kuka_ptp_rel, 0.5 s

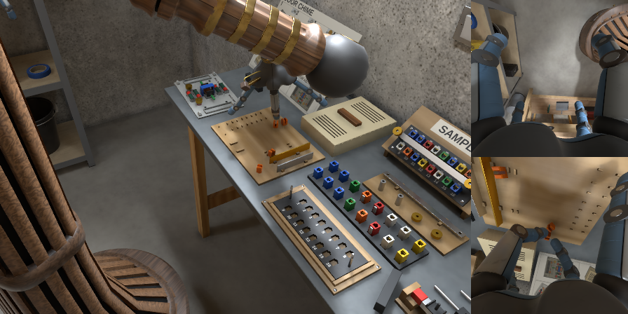R joints 60 64 -109 105 52 -84 23, 612 -298 73, 7 -12 -99, 86 52 0, 15, tips 0 -18 178, 140 0 163, 0 17 178, -144 0 158. L joints 3 75 94 125 -75 -96 -15, 293 653 277, 0 0 -100, 39 -92 0, 195, tips 0 110 179, 110 0 179, 0 -110 179, -110 0 179. Torso joints 532. Base. Camera -300 -780 788, 61 43 -66, 57 -82 0

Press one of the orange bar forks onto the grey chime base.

R: PTP_REL {A1 -0.07, A2 -0.37, A3 -0.38, A4 -0.53, A5 -0.40, A6 0.47, A7 -0.34}
R: GRIP(18.4)
R: SET_index({index_x 3.4, index_y 0.0, index_z -3.1})
